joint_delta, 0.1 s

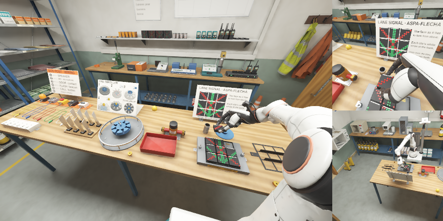R joints 25 9 105 28 66 -52, 600 -43 151, -12 55 -83, 99 -1 -15, 31, tips 21 31 176, 21 103 178, 9 64 89, -14 60 80, -31 59 72. Torso joints 453. Base. Camera 26 176 656, 79 18 -59, 23 -97 0

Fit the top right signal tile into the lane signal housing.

R562524482463552449485t501514498i501486498m500499501r499500500l501500500 B500500500
